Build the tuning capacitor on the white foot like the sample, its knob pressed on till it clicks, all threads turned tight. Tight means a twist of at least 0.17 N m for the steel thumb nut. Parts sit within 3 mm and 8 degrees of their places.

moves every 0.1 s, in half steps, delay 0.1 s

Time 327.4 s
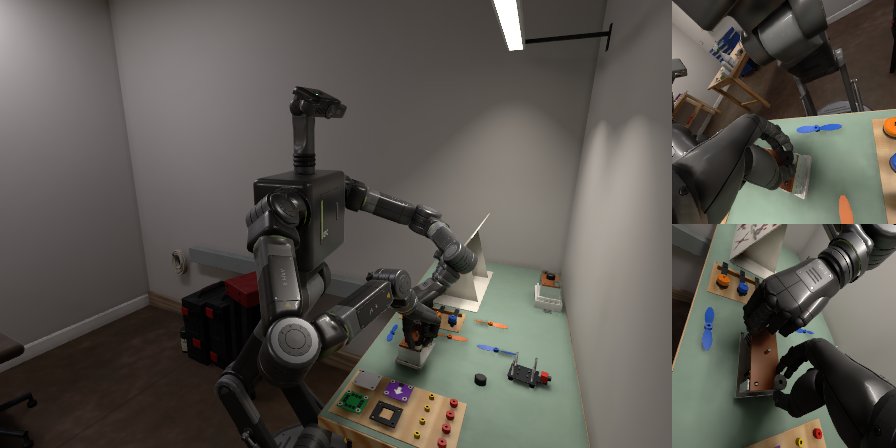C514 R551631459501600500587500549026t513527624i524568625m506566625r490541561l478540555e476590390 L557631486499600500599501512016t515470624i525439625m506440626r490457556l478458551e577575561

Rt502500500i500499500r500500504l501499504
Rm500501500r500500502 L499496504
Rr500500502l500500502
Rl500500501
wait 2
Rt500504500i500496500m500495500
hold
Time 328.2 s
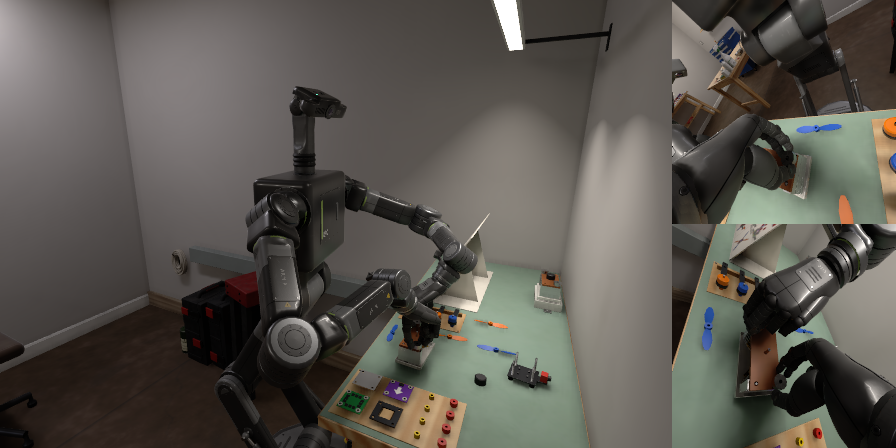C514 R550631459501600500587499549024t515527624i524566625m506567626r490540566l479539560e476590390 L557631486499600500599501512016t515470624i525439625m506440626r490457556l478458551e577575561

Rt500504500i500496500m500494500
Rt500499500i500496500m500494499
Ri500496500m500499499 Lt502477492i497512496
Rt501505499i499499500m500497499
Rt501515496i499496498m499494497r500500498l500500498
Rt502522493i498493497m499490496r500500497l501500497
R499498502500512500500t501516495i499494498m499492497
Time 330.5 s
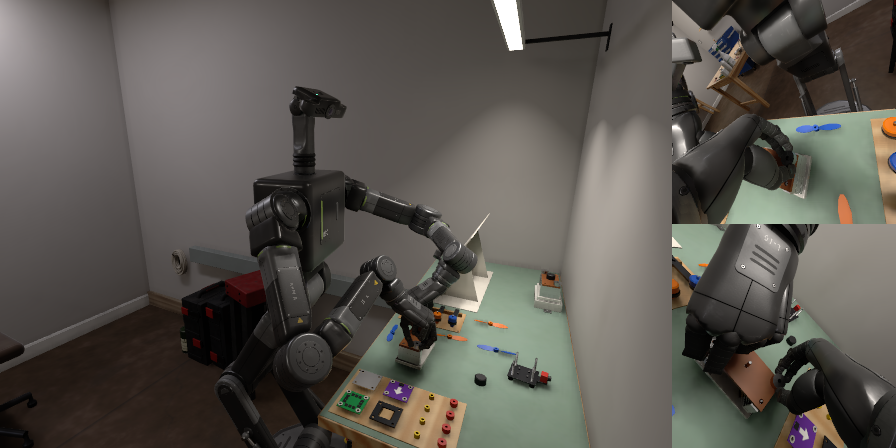C514 R550631458500600500596499473012t511533623i525562625m505558624r490543556l478542551e481606405 L557631486500600501599500512016t515470624i524439625m506440626r490457556l478458551e577575561

hold
hold
R499498504500518500500t513521493m501495498
R499498504500532500500e521516529
R499498504500530500500
Rt514521493
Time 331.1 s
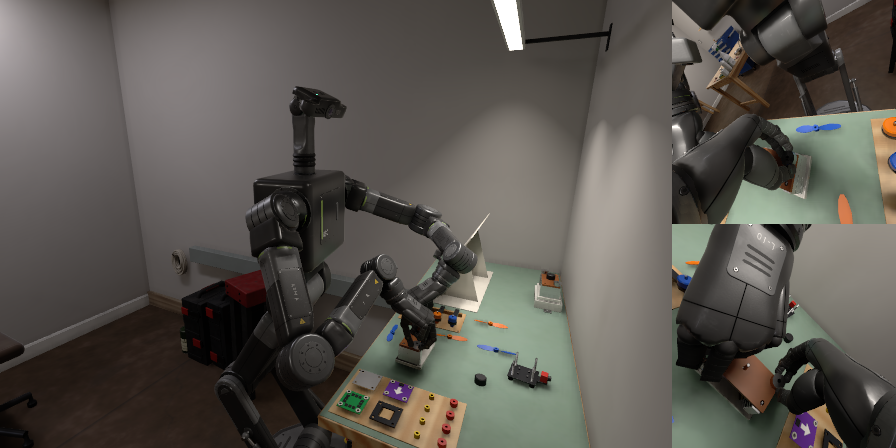C514 R550631458500600500592500460012t510533623i525562625m506558624r490543556l478542551e483608408 L557631486500600501599500512016t515470624i524439625m506440626r490457556l478458551e577574561

Rt516521492i497487495
hold
hold
R498498506500518500500
R498496506500534500500
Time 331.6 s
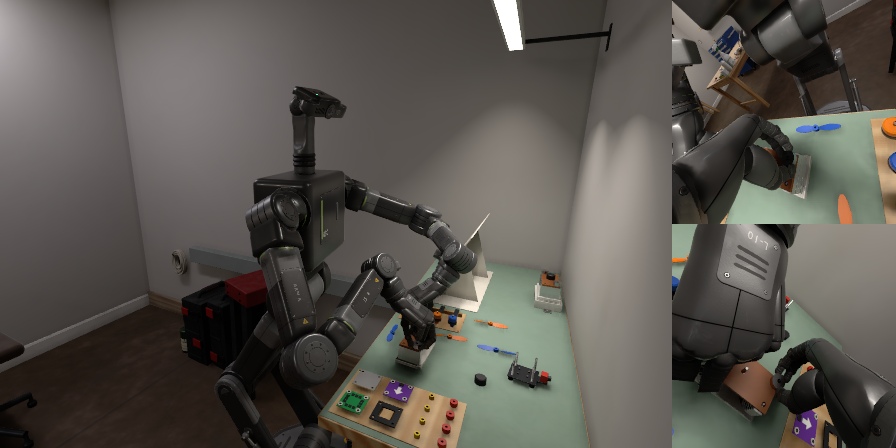C514 R550631458500600499590499456012t510533623i525562625m506558624r490543556l478542551e483609409 L557631486500600501599500512016t515470625i524439625m506440626r490457556l478458551e577574561

R498496506500530500500
R501498504500516500500
Ri497484494m499497499
hold
Rm499500500
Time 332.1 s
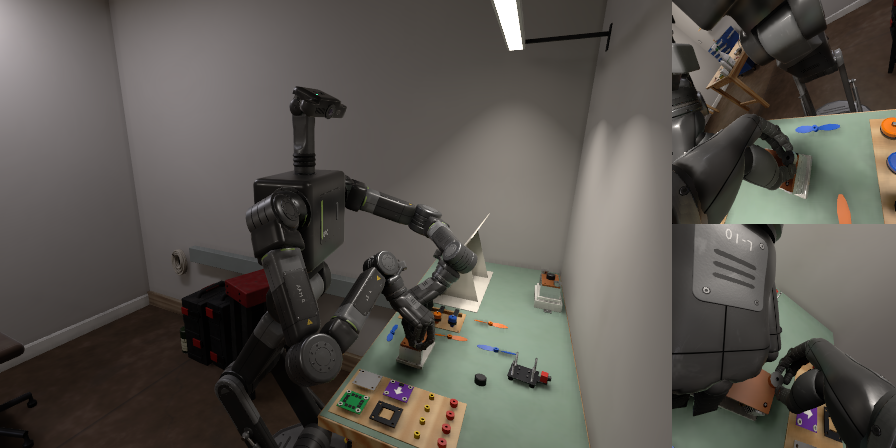C514 R550631458500600499583499444009t513535623i524563625m505554623r490543556l478542551e485611413 L557631487500600501599500512016t515470625i524439625m507441626r490457556l478458551e577574561

Rt507509497i498492497m500501500 Lt502476491m499508496
R500496508502496501500t500499500i499500500
R500496506502484501500i500501500m501501500
R500494506500464500500t501498500i500501500m501502500
R499494504500434500500t502498500i500501500m500503500e473458436
R498496506500402500500t501498500i500502500m500503500
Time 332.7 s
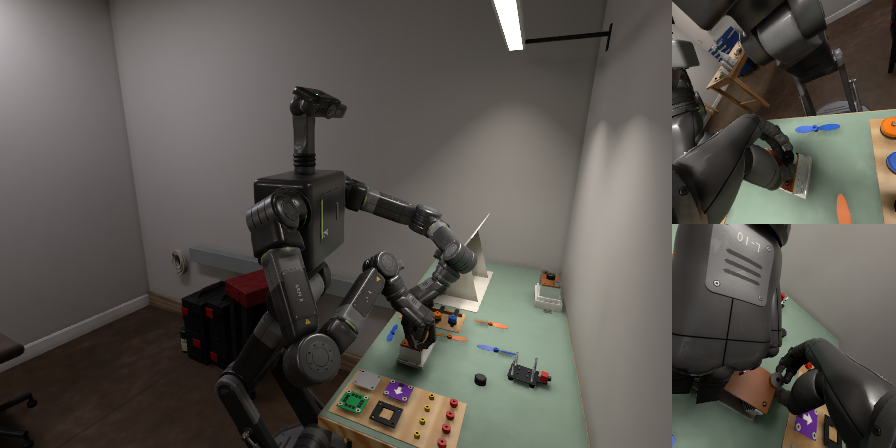C514 R551631459500600499593500463015t511532623i524566625m506557623r490543556l478542551e483608408 L557631487500600501599500512016t516470624i524438625m506441625r490457556l478458551e577574561

R497498503500378500500t501497500i500503500m500504500
R496498505502370501500
R498496506502374501500i500502499m501504501
R499496510504380501500m501505502e511418449
R497498512504386501500m501506502e528432467 Lt500477492i497514495m500507497
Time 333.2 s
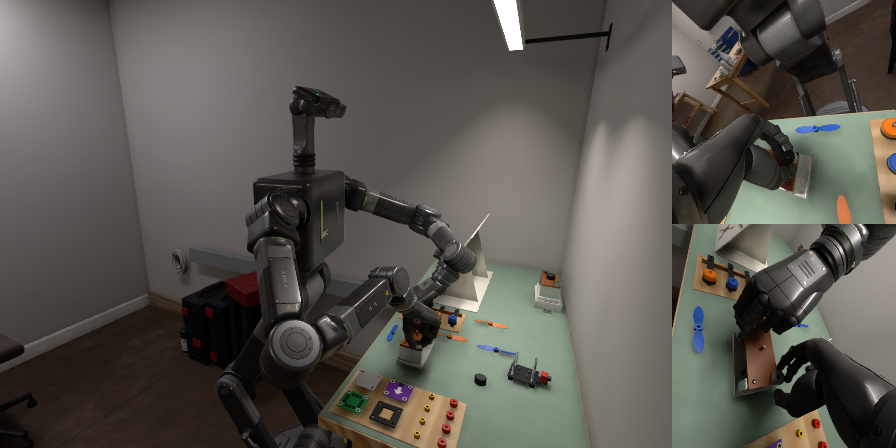C514 R551631459499600499576501565022t512529623i524570625m506562623r490543556l478542551e477589389 L557631486500600501599500512015t516469624i524438626m506440625r490457556l478458551e577574561

R499498504502390501500i500498500m501503501
R499498502500392500500t503498501i500500501m500507502r500498510l501497509
R499498502500386500500t503499501i499502501m500504502
R497498503502378501500t503504500i499500500m499500500r500499507l501499506
R497498503502388501500t501510498i499497499m500495498r500501498l500501498
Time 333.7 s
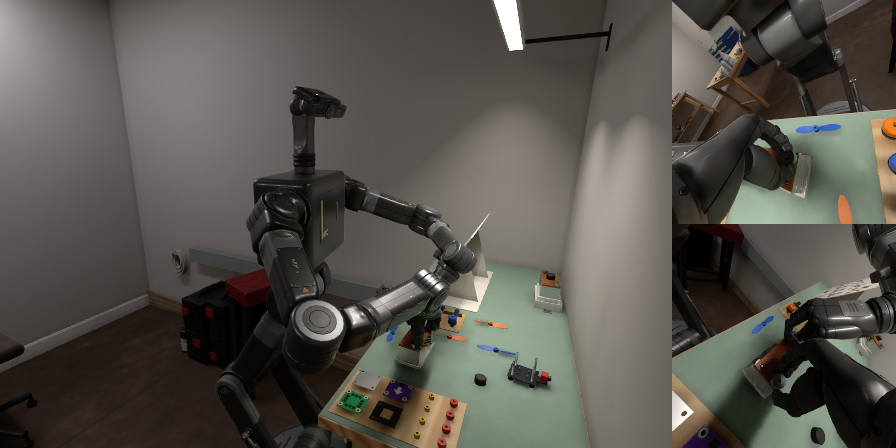C514 R551631459500600499504501600025t515528624i523570625m506567625r490541565l479539559e491582390 L557631486500600501599500512016t515470624i523438626m506440625r490457556l478458551e577574561

R497500503502410501500t500498500i500497500m500501500r500500501l500500501
R497500503500442500500t499495501
Rl500500502
hold
hold
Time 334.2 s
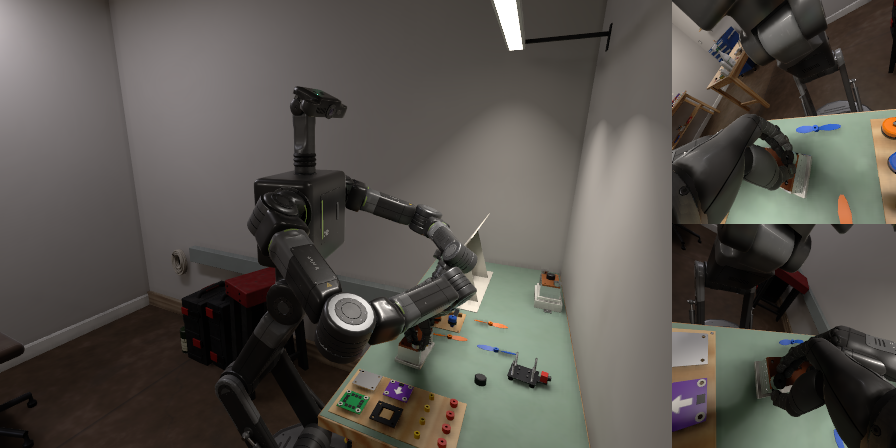C514 R551631460500600500462500592027t515526624i523568625m506568625r490541566l478539559e500582395 L557631486500600500599500512016t515470624i523438626m506440625r490457556l478458551e577574561

Rt500501500
hold
R498498501500502500500
R498498501500508500500
R498496499500526500500
R498496499500548500500
R498496499500576500500
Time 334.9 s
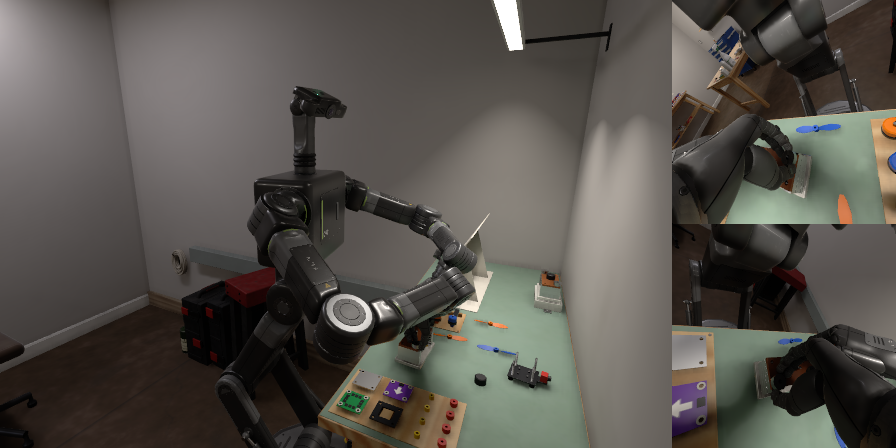C514 R551631460500600500471500596026t515527624i523568625m506568625r490541566l478539559e497582393 L557631486500600500599500512016t515470624i523438626m506440625r490457556l478458551e577574561

R498498499500598500500
R498498499501608498500
R498496499501610498500
R498496501501608498500e440522493
R499498502500610500500
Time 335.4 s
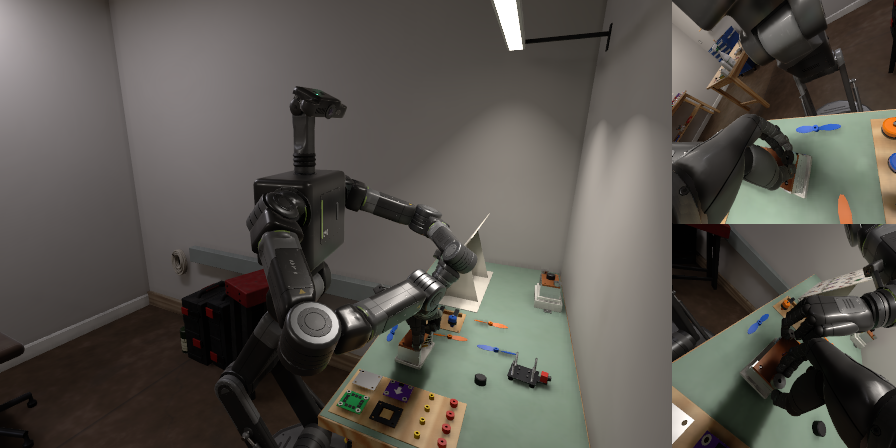C514 R550631459500600499556501583026t515527624i523568625m506568625r490541566l478539559e481584387 L557631486500600500599500512016t515470624i523438626m506440625r490457556l478458551e577574561

R499498502500610500500
R500498500501610498500e484562535
R500500500501594498500
R500502500501574498500
R500500500500542500500
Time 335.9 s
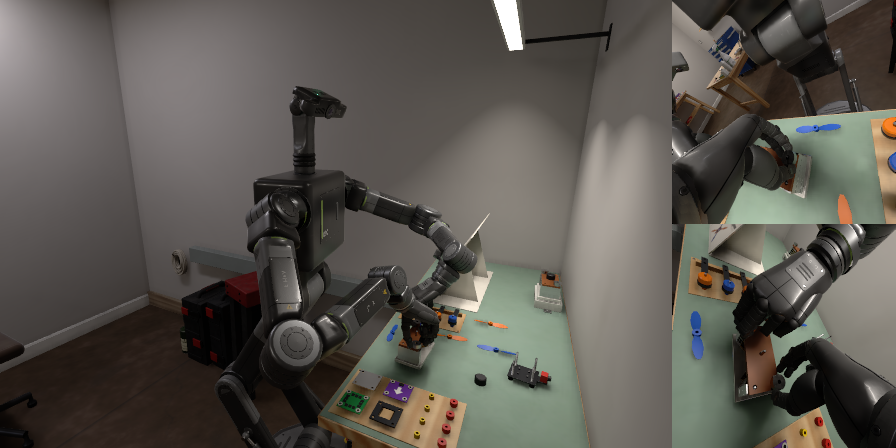C514 R551631459500600500597500524026t515527624i523568625m506568625r490541566l478539559e477596394 L557631486500600500599500512016t515470624i523438626m506440625r490457556l478458551e577575561

R498500501500518500500
Lt500478492m500508497
hold
hold
Rt500505500i500495500m500496500 L498498501500498500500t500489497i499507498m500504499
L496496501500494500500t501500500i500500501m500501500
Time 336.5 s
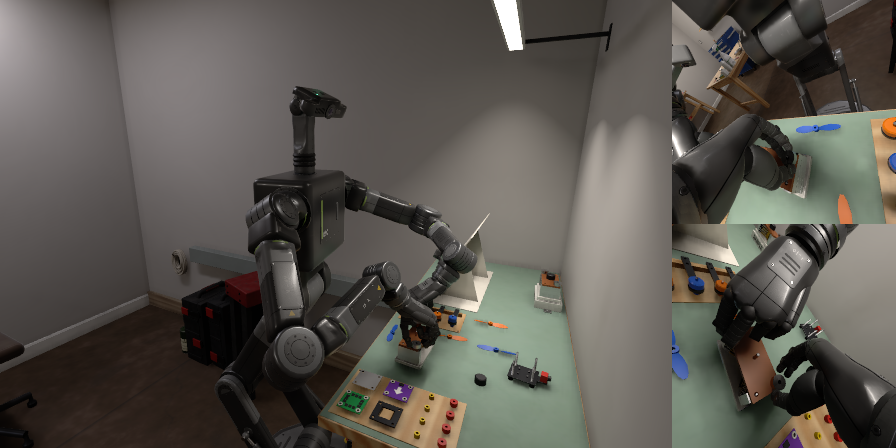C514 R551631459501600500599499511026t515527624i523567625m506568625r490541566l478539559e477598396 L557631486500600500599500512016t515470624i523438626m506440626r490457556l478458551e577575561

Rt500501500i500495500m500495500 L496496501500480500500t500501500i500499500m500499500
R500498500t500499500i500495500m500495500 L498494501500460500500t500501500i500498500m500498500
Ri500499500m500495500 L499496502500432500500t500500499i500497499m500497499
Rm500495500 L498496501500410500500t500501500i500497500m500497500
Ri500501499m500495500 L497498503501398498500t501502500i500496500m500494500r500502504l500501503e489496586
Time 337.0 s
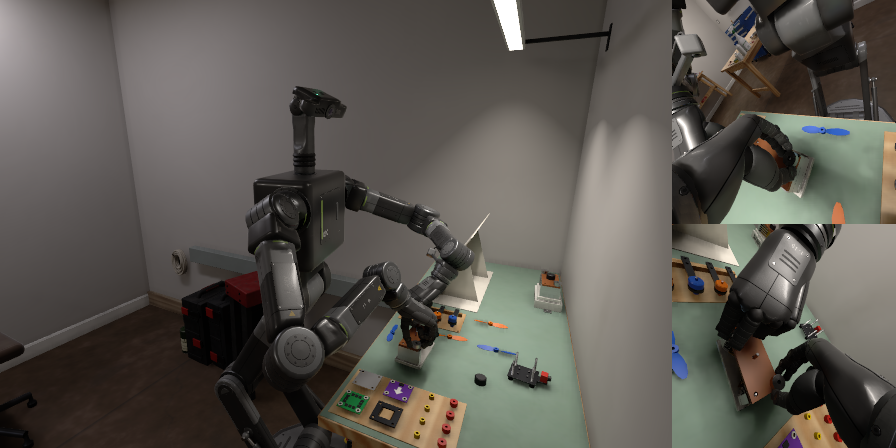C514 R551631459500600500599500511019t515527625i524562626m506560625r490541566l478539559e477598396 L557631486500600501591500542022t514474624i523436626m506438625r490457556l478458551e576576571

Rm500495500 L497498503498396499500t501502500
Rt501508498i500496499m500498499 L498500501498412499500t501501500i500499500r500502507l501502506
Rt501515496i499493499m500496497r500500498l501500498 L498500499498432501500t500499500r500500504l501501503
Rt502521493i498490497m499492495r500500497 L498500499500460500500r500500504l500500502
Rt502518495i499492498m499493496l501500497 Lr500500502l500500502
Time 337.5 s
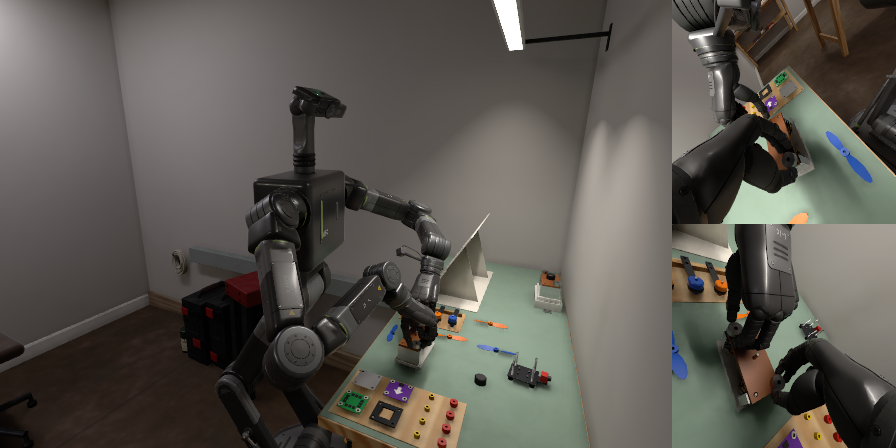C514 R551631459500600500599500511016t515529624i524562625m507558625r490541565l479539558e477598396 L557631486500600500542500591028t515475625i523433626m506432626r490459562l479460556e574575584

Rr500500497 Lt500498500r500500502
Rt502516496r500500497l501500498 Lr500500502
Rl500500498 Ll500500502
Ri498491497r500500497l500500498 Li500506500m500506500r500501501l501501502
Lr500501501
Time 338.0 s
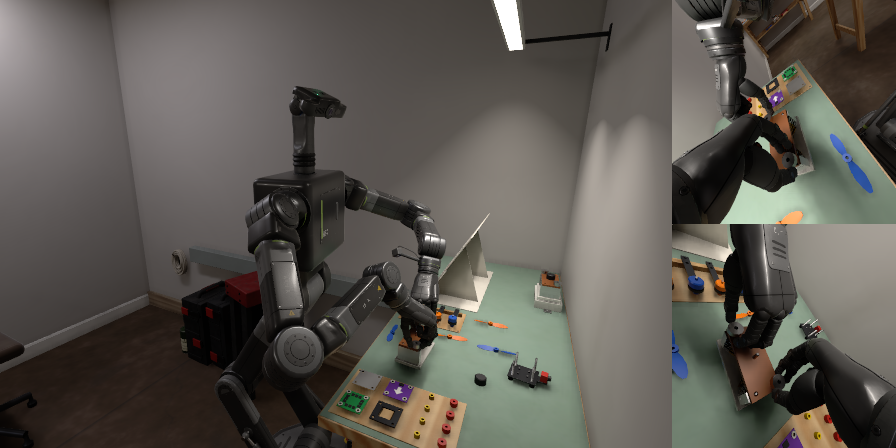C514 R551631459500600500599500511015t515529624i524562625m506557625r490540560l479539555e477598396 L557631486500600500538500592026t515475625i523434626m506433626r490459566l478461559e574575584

Rr500501497l500501498 Li500506500m500506500
Li500506500m500506500
Li500506500m500506500
Rr500501498l500501498 Lm500504499
Lt501488497i499504498m500504497r500500499l500499499
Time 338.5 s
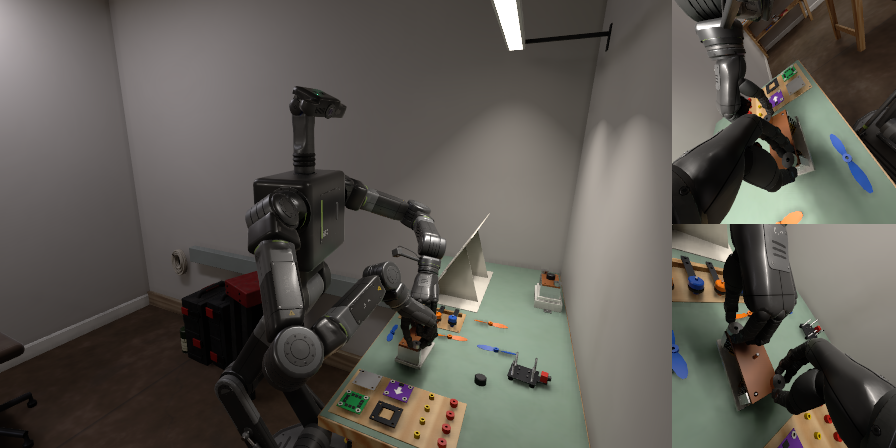C514 R551631459500600500599500511015t515529625i524562625m506557625r490541558l479540552e477598396 L557631486500600500539500592019t515475625i524441626m506441626r490460566l479461560e574575584

Lt502479494i499507496m499507495r500500497l500500498
Rt501516495r499501499 Lt503473491i498511495m499510494l501500497
Lt502475492r500500497l501500497
L498498501500510500500m500511495r500500497
L497498503500530500500r500500497l501500497
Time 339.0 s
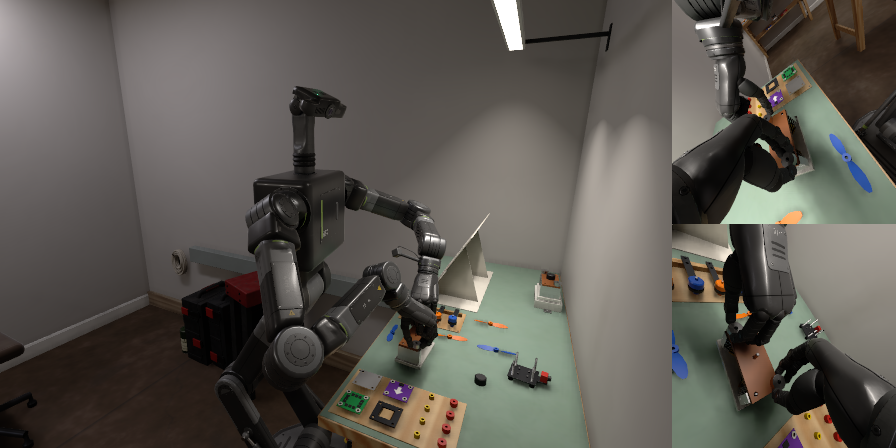C514 R551631459500600500599500511015t515529624i524562625m506557625r490542556l478541551e477598396 L557631486500600500540500592016t515472624i524442625m506441625r490460562l479461556e574575584

L497498503500548500500r500500497l500500498
L497498503500556500500
L497498503500556500500r500499497l500500498
L499498504500556500500
Rm500495498r500501500 L499496504500556500500e510494457
